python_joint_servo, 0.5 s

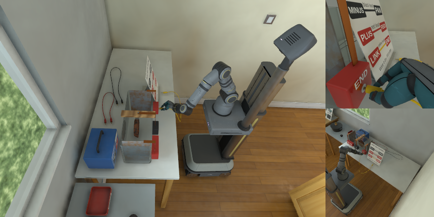R joints -9 24 17 119 97 -60 15, 518 35 900, 73 -4 -68, -6 -100 -1, 1, tips 11 30 104, 13 50 106, 5 38 53. Torso joints 492. Base. Camera 622 895 1906, -8 -65 -76, -100 5 7
arm.servo_j([-0.165, 0.413, 0.295, 2.069, 1.694, -1.054, 0.256])
arm.gripper.move(0.001)
arm.move_thumb(0.011, 0.030, 0.104)
arm.move_index(0.013, 0.050, 0.106)
arm.move_middle(0.005, 0.038, 0.053)
torso.move(0.492)
base.move(0.000, 0.000, 0.000)

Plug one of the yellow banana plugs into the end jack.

arm.servo_j([-0.163, 0.461, 0.288, 1.995, 1.690, -1.053, 0.223])
arm.gripper.move(0.000)
arm.move_thumb(0.020, 0.069, 0.078)
arm.move_index(0.023, 0.009, 0.076)
